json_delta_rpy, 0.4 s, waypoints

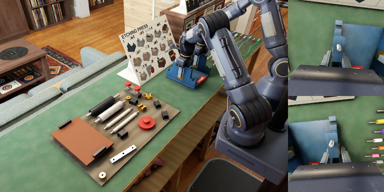R 500 -228 63, 7 0 -100, 2 -100 0, 31. L 497 -57 63, 7 0 -100, 2 -100 0, 31. Base. Camera -21 896 773, 50 -59 -64, -76 -65 1

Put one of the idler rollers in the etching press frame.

{"right": {"position": {"x": 0.5, "y": 1.9, "z": 79.4}, "rotation": {"roll": 0.0, "pitch": -0.1, "yaw": 0.0}}, "left": {"position": {"x": 0.7, "y": 4.2, "z": 86.0}, "rotation": {"roll": 0.3, "pitch": 0.3, "yaw": -1.0}}}
